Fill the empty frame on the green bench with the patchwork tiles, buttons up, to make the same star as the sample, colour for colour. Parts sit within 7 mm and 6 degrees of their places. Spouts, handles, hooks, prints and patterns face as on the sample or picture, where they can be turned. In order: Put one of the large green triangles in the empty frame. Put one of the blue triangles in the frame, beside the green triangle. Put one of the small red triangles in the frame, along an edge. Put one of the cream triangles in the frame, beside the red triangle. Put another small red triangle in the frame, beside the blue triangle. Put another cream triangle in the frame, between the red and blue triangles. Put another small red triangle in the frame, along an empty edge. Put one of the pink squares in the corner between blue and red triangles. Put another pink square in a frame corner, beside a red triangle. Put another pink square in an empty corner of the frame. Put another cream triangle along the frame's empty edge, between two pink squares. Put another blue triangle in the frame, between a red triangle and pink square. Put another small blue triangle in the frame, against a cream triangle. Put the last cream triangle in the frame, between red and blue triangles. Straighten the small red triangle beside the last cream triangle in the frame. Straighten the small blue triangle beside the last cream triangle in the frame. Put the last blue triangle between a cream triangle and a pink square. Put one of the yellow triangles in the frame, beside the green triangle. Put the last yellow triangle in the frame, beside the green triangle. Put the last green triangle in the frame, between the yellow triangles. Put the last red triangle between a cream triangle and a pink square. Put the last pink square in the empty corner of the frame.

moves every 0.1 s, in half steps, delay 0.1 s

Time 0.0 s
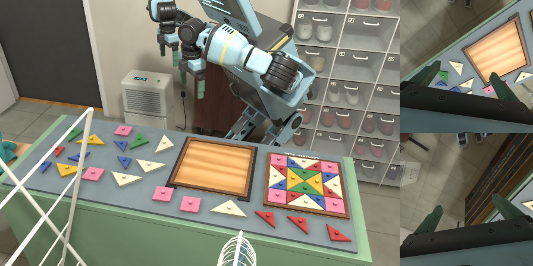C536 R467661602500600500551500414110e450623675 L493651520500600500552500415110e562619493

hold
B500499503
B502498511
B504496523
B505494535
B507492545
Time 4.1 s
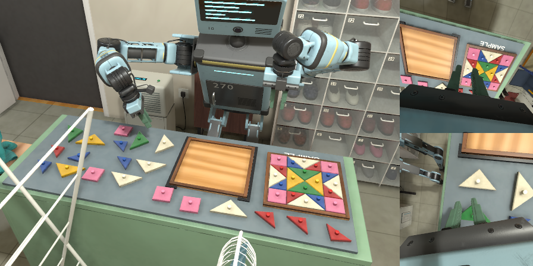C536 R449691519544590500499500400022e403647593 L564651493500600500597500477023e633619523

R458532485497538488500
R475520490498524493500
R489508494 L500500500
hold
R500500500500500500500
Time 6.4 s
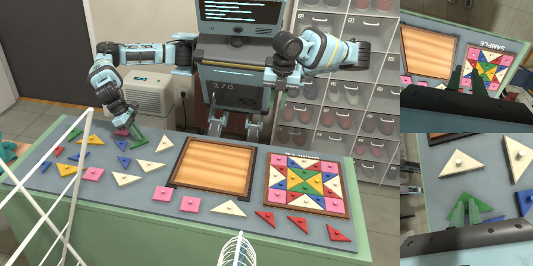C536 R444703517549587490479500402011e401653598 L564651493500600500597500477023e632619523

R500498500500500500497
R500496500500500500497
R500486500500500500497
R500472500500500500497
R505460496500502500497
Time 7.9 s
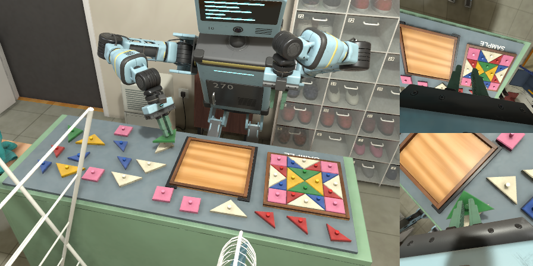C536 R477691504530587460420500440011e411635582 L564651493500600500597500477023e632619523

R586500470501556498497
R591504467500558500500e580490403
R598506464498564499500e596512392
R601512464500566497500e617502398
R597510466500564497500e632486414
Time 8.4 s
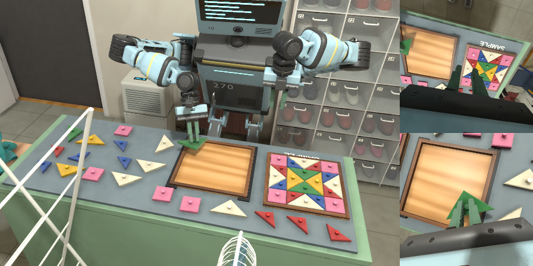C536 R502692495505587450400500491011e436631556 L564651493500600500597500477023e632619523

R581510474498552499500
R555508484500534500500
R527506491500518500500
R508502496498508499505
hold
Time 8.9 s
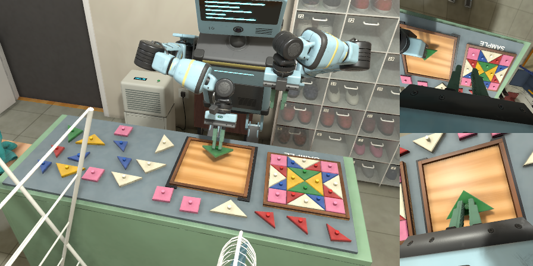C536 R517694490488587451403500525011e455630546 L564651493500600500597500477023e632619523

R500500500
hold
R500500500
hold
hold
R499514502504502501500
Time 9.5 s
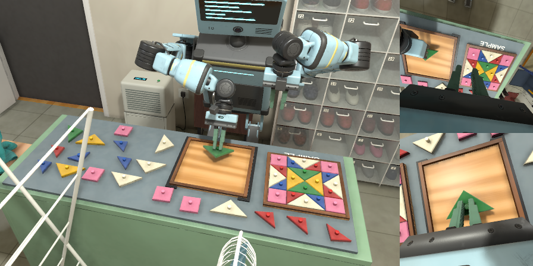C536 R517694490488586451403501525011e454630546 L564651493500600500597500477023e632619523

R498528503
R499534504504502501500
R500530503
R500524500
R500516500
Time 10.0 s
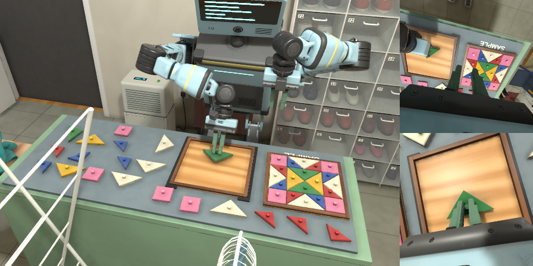C536 R517701491487588454404499527011e455634545 L564651493500600500597500477023e632619523

R500508500
hold
hold
R500500500500500500510
R500500500500500500504
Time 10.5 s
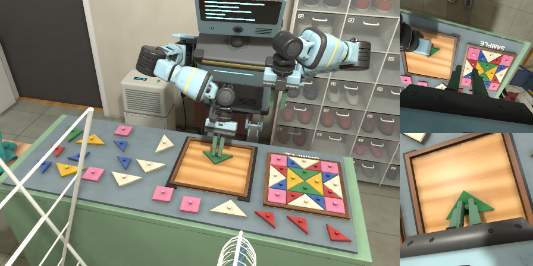C536 R517702491487588454404499527012e455635544 L564651493500600500597500477023e632619523

hold
R500498500
R500494500
R500482500
R498470499
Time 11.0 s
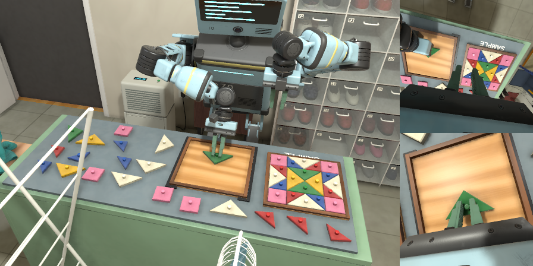C536 R517702491487588454404499527015e455634545 L564651493500600500597500477023e632619523

R492460501500504500500
R476460504500510500500e488472516
R450466509501522498500e474476520
R422476516504534498500e460482525
R397488522505544496500e446488531
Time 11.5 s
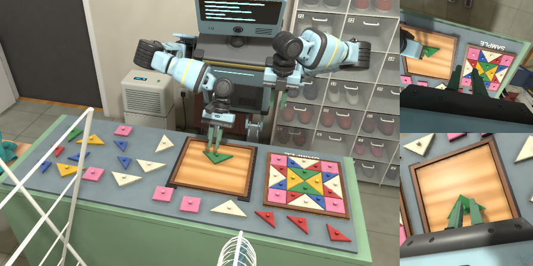C536 R509692492482588456407500538015e449628549 L565651493500600500597500477023e632619523

R380496524505552496500
R374500526505556496500
R374502526505556496500
R374502526505554496500e440502545
R375502528505554496500
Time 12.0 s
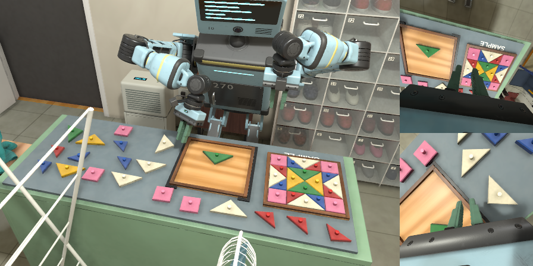C536 R477691499468591473436500577015e432629560 L564651493500600500597500477023e632619523

R375500528502554497500
R374504529502556497500
R374512529502556494500
R378520527502554494500e455520546
R386526526501550496500e464516540
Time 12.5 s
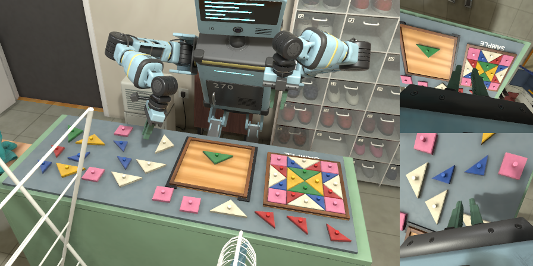C536 R443693507464593493482500598015e417633574 L564651493500600500597500477023e632619523

R402526523500544497500
R429522516500532497500
R457516510501520498500
R481508505
R494502501
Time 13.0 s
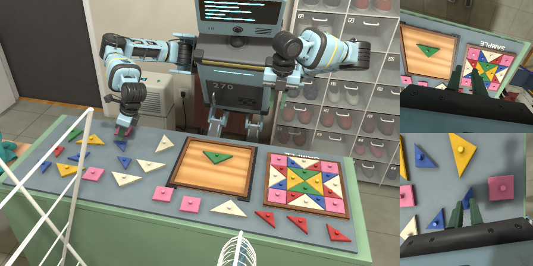C536 R424699511467594505513499599015e412637579 L564651493500600500597500477023e632619523

hold
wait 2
R502508497499500502508
R504516495
R502520497498500499500
R500518500
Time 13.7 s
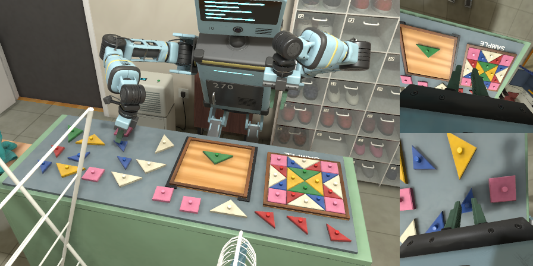C536 R424701511466594504513500599023e412638578 L564651493500600500597500477023e632619523

R499514502500500500500
R500510500
R501506498
hold
hold
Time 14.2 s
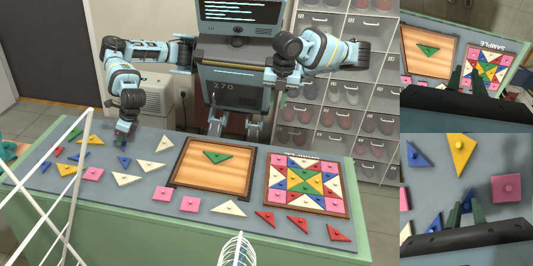C536 R424704511466594504513500599023e412639578 L564651493500600500597500477023e632619523

hold
R500500500500500500484
hold
hold
hold
R500498500500500500496
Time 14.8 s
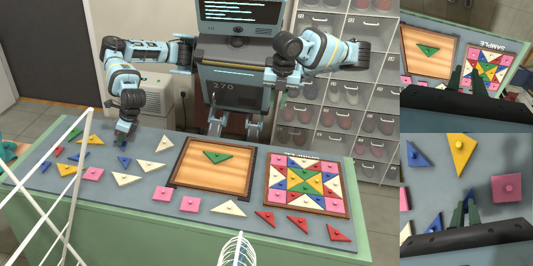C536 R424704511466594504513500599010e412639578 L564651493500600500597500477023e632619523

R500496500500500500496 L500500500500498500500
R500486500 L501502496501494498500
R500472500 L505506491503490500500
R503462500500498500504 L509512479506478499500
R506456499500492500500 L517520465508460499500
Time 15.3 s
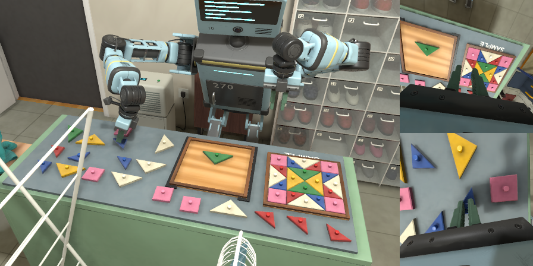C536 R424699511466594504512501599009e412638579 L565652490500600502599500486023e632619522

R518458496500482500500 L521528453510446500500
R534468496500466500500 L523530447512440501500
R549480492502452501500e505484504 L524532443513436503500e495512491
R559490492502440501500e503488502 L522534441512434504500
R565498492500434500500e503494500 L522532441511434506500
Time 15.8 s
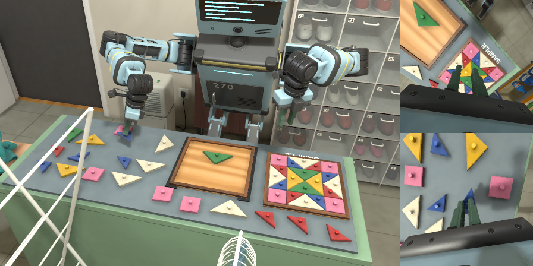C536 R434691509466594492477500597010e413634580 L571660476494599512591500540023e631623519

R567500491500432500500e500500500 L522532441511434506500
R569500492501432498500e501500498 L522534439510432507500
R569500492501432498500e502498497 L522532439508434509500
R567500491500432500500e502498497 L525532438507434510500
R569500492500434500500 L523532437506434512500
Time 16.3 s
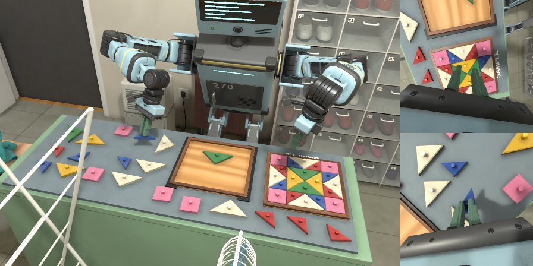C536 R452691507478594474424500565010e414633579 L577669460478597513551500586023e631629516

R570502494500434500500 L524534436505434514500
R569500492500432500500 L523534437502434514500
R569500492500432500500 L524534436500432513500
R569500495501432498500e508502486 L527532435499434512500
R569500495501432498500 L526532437497434513500
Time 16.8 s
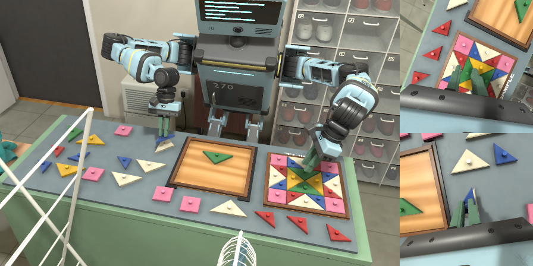C536 R471691505497594466400500507010e415635576 L584678442463593497491500600023e634636515

R569500495500432500500 L526532437495434514500
R571500497500432500500 L527532435493434512500
R571500497500432500500 L527532435493434512500
R568500497500432500500e520508470 L527532435491434511500e506506502
R568502497500432500500e524506468 L529534436490432510500
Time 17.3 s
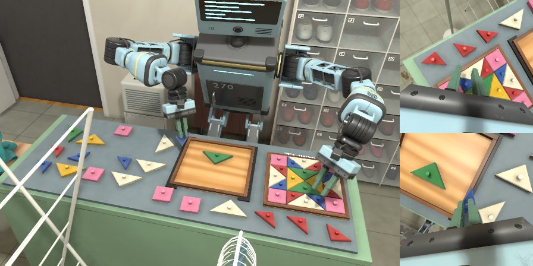C536 R490691504518594471415500447010e420637568 L591687425463587468435500576023e637641515

R567504498500434500500 L528532438490434507500
R567508498500432500500 L528532438490434507500
R564512499500434500500 L528532441488436506500
R558514500501440498500 L526528447488442503500e473512486
R547512501500452497500 L520522457489452501500e472518484
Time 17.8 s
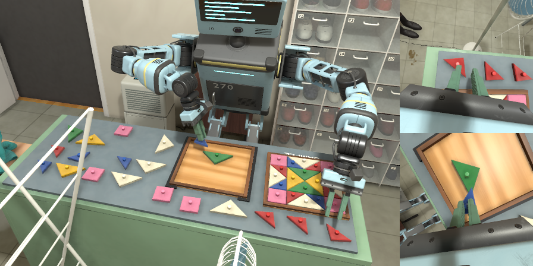C536 R507693504531594487461500408010e428642558 L599695409485581443404500526023e632642513

R531510499498468499500 L512514471493468502500e479516489
R517506501500482500500 L509508485497482500500e483508492
R507502500500494500500 Le494504498
L501502498498498499500
L500500500
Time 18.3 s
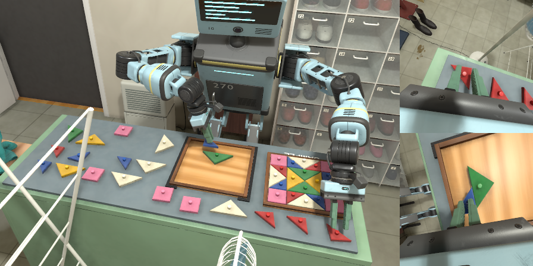C536 R512695504534594492476500403010e431644555 L601697405493579439401500511023e629645511

hold
hold
R497512500 L501510498
R496524502 L501518498
R499532502 L501522498
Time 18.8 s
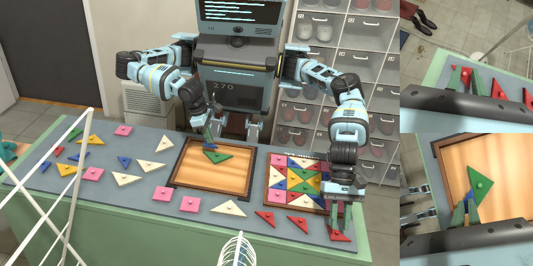C536 R511697504534594492476500403010e431645555 L601699405494579439401500510023e629646511

R499530502 L498520499
R499522502 L500516500
R500514500499500502500 L500512500
hold
hold
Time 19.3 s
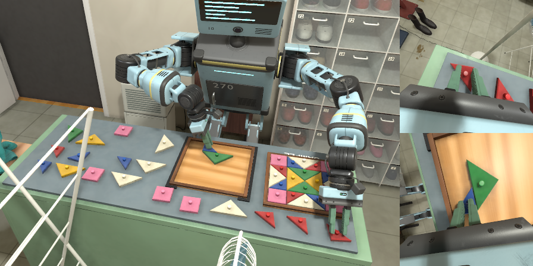C536 R511702504533594491476500403010e431647554 L601703404494579439401500510023e629648510

R500502500
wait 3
R500502500500500500510 L500500500500500500484
R500502500500500500506
hold
hold
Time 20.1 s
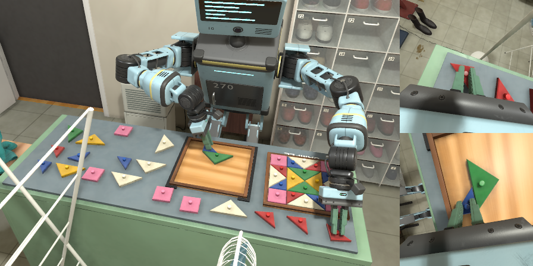C536 R511703504533594492476500403016e431648554 L601703404494579439401500511010e629647510

R500498500
R500496500 L500498500500500500496
R500488500 L500488500
R500476500 L500472500
R497464498500498500500 L496460505
R492460497500494500500 L490456510
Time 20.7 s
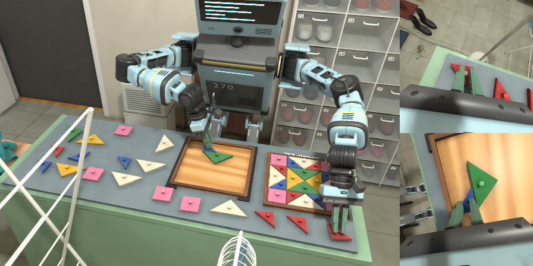C536 R511699504533594492476500403016e431646555 L601699404494579439401500511010e629645511

R480464493502486501500 L473460522500502500500
R462472484502476504500 L453468542502504501500
R446482478501466506500e498496503 L432480559502506501500e524470518
R434494474500458507500 L415492574500506500500e519474515
R428500472500454507500 L408498580500506500500e513484510
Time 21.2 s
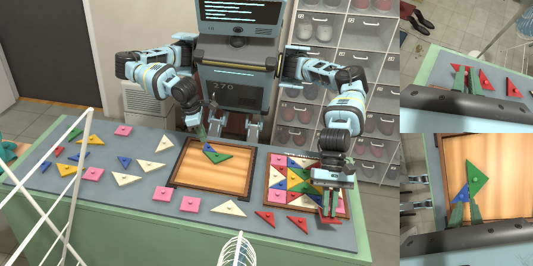C536 R502692500532595499497500400016e430644555 L589691415491579439401500514010e634637515

R425502470500452507500 L404498582502506501500e504488505
R425502470500450507500 L407500582502506501500e490480503
R426500471498452509500 L408500580500508500500
R426502471498452509500 L407502582501508498500
R426504471497452508500 L407500582503506500500
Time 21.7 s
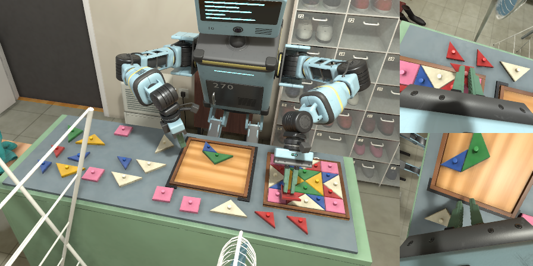C536 R482692492523597510540500408016e432647553 L564691437488579439402500519010e631632515

R425510470495450506500 L407504582502506501500e456478494
R425518470495450506500 L408510580500506500500e449480494
R428522469495454506500 L410510577500506500500e445484493
R432526473495458506500 L418512571502506501500e445488493
R446524478496464505500 L433510557502506501500
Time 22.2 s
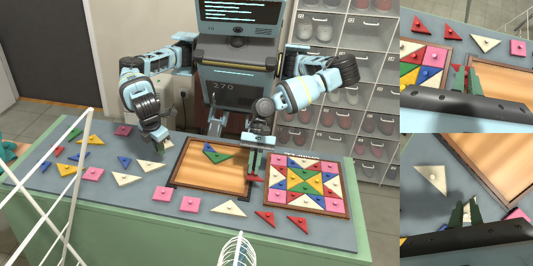C536 R462696484513598514575500434016e436649550 L539692459485579440403500525010e617627514

R465520486498476503500 L458510538
R482512491499488502500 L477506520500502500500
R494504495499496502500 L491502508
hold
hold
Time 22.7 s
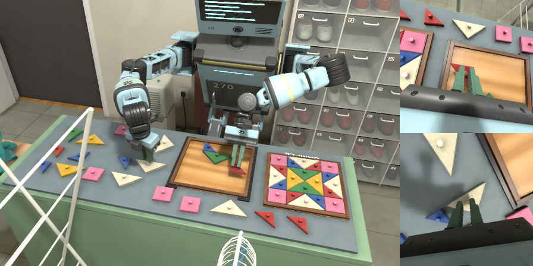C536 R455699482509599515584500446016e437650549 L531694466483579441404499527010e613627513

hold
R504508501498500499507 L500512497
R508516499 L499526494500498500500
R506518499 L499532494
R503516500 L500530497
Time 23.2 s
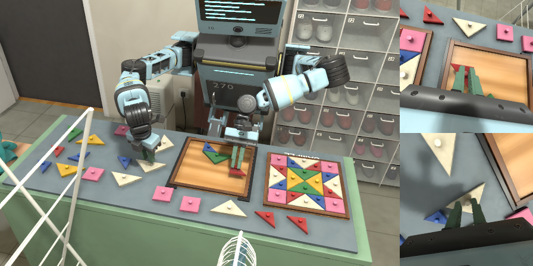C536 R457701481509599514584500446023e437652549 L531697465483579441403499526010e612629512

R500514500 L500524500
R500510500 L500516503
L502506501
hold
hold
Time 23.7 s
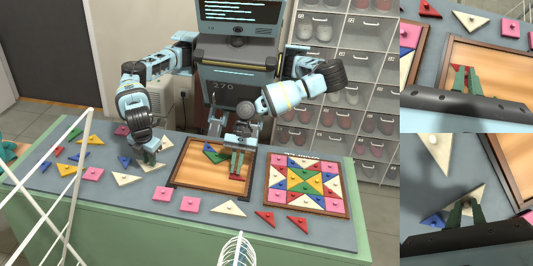C536 R457704481509599514584500446023e437653549 L531702465483579441404499526010e611631511

L500502500
R500500500500500500486 L500502500500500500510
L500502500500500500506
hold
hold
hold
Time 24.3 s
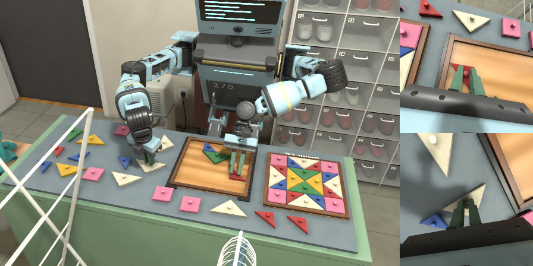C536 R457704481509599514584500446011e437653549 L531702465483579441404500526016e611631511

R500498500500500500497 L500496500
R500494500500500500497 L500492500
R500480500498500499497 L500482500e495484506
R503466500498500499497 L501470498e501480508
R510458500500504500497 L505462494e508482509
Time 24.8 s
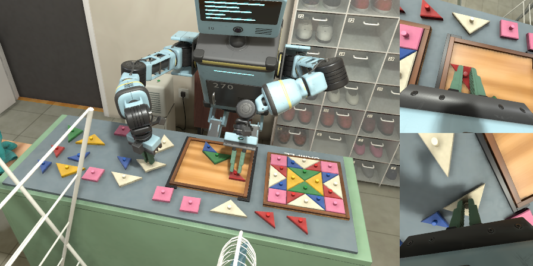C536 R457700481510599513584499446011e436651550 L531698465483579441404500526016e612629512

R524458498500512500497 L513460487500498500500
R554464496500528500497 L529468469501496498500
R582474495500544500497 L543476450504496498500
R610486491500558500497 L558488434506494499500
R626496491500566500497 L567498426506494499500
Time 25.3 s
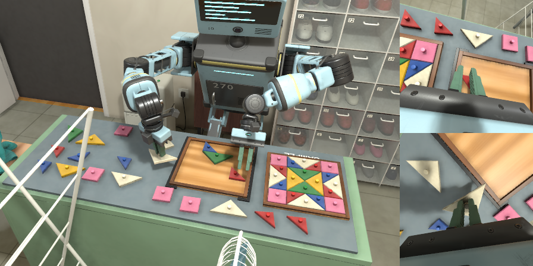C536 R473692480513599510564499423011e442647547 L540691455486580442403500523016e618628513

R633500491498570499497e543488480 L571502424506492499500e528516499
R631500490498570499497e550484481 L571502424506492499500e521516499
R630500492498570499504e560486478 L570500422504492498500e517518498
R632502493500572500500e567490478 L573506422507492498500e508524493
R631504490498572499500e577488479 L571512421506494499500
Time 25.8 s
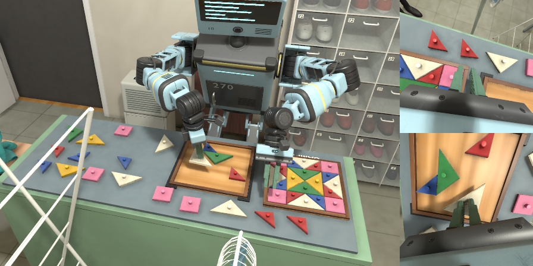C536 R509692478516599500504499400011e457644541 L559691434491584446401500516016e623633512

R629510490498570499500 L570520422504494498500
R617512492498566499500 L565524429504494498500
R603512494498558499500 L556526437504494498500
R575508495498542499500 L540522455503494500500
R545506497498526499500 L525516474
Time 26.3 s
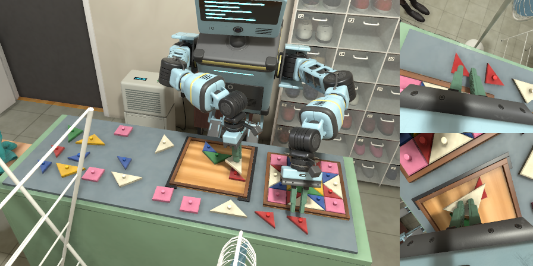C536 R538695476514599491452499412011e478643538 L575697417494586450401500511016e620643509

R518502499500512500500 L511506489
R506500499501504498500
hold
hold
R499514502500502500500 L498508499500500500507
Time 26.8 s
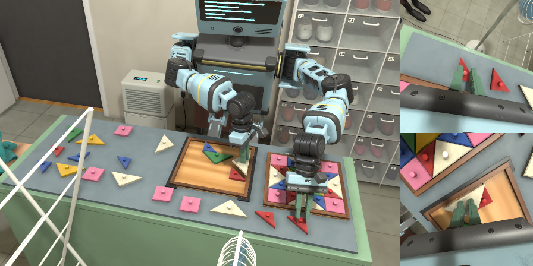C536 R541695476514599491447500415011e481643537 L576698415495586450401500510016e619644509

R498526503503506500500 L498516499
R498532503 L498522499
R499528502 L500520500
R500522500 L502514501
R500516500 L502508501
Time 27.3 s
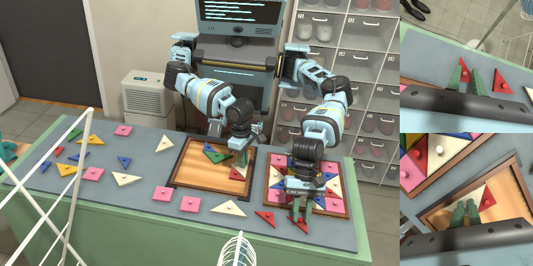C536 R540702476514599492444501417011e480646537 L576703415495586450401500510023e619646508

L500506500
hold
R500502500
hold
hold
